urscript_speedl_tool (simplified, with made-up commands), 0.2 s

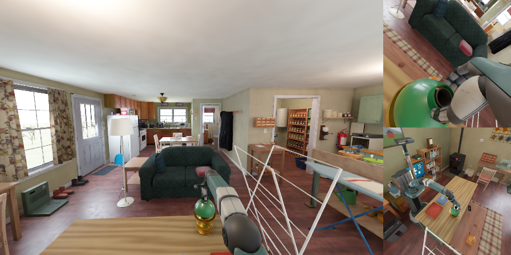R 84 547 787, 0 100 0, -8 0 100, 46, tips 15 16 124, 21 77 125, 4 77 125. Camera 756, 0 10 100, 100 0 0

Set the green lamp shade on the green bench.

speedl(in_tool([0.000, -0.001, -0.123, 0.00, 0.00, 0.00]), a=5)
rq_move(172)
set_thumb([0.000, 0.000, 0.000])
set_index([0.000, 0.000, 0.000])
set_middle([0.000, 0.000, 0.000])
